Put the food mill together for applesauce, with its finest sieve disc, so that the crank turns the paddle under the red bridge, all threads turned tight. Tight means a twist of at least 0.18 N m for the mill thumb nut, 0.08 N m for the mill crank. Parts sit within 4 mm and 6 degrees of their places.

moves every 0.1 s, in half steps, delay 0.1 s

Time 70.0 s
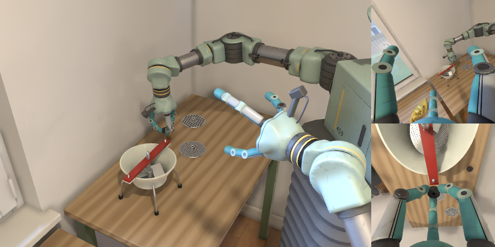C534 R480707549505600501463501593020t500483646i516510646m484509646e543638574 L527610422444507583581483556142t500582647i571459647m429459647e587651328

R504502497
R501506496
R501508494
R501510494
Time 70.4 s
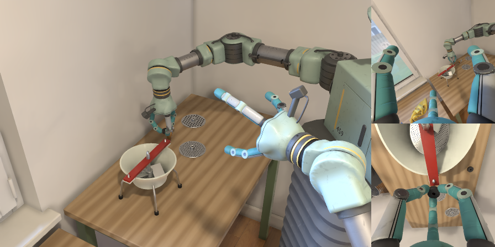C534 R480708549505600501462501593020t500483646i516510646m484509646e543639574 L527610422444507583581483556142t500582647i571459647m429459647e587651328

R503510495498500502500
R503510495
R502510498
R502512498
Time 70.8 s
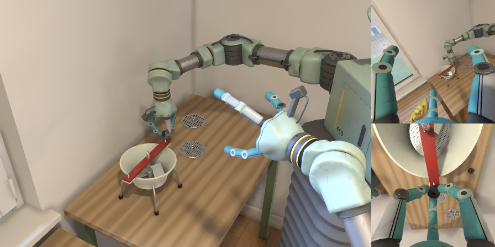C534 R480710548504600501463501593020t500483646i516510646m484509646e543640574 L527610422444507583581483556142t500582647i571459647m429459647e587651328

R502512498
R504510499500496500500
R502508500500488500500i483489490m518490490
R502506500500476500500
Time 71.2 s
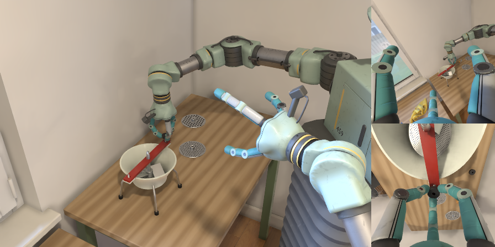C534 R480713548504600501461501592020t500483646i516510646m484509646e542641574 L527610422444507583581483556142t500582647i571459647m429459647e587651328

R502506500500466500500
R504506499500458502500t500512495i484491492m515491492
R504504499500452502500t500509496i487493493m512492493
R504504499500450502500
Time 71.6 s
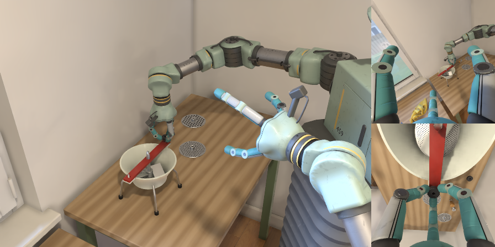C534 R480714548504600501444501583020t500483647i517509646m484509646e542642573 L527610422444507583581483556142t500582647i571459647m429459647e587651328

R504506499500450500500
R504506501500450500500
R504506499500450500500
R504506501500452500500
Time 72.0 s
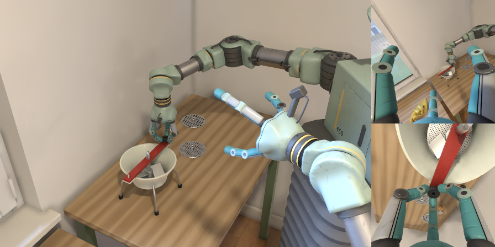C534 R479715548503600502422501562021t500483647i517510646m484509646e542641574 L527610422444507583581483556142t500582647i571459647m429459647e587651328

R504504499502466500500
Rt500511495i486491493m515492493
Rt500513494i485489491m517491491
R504500501t500514494i484487490m519491490
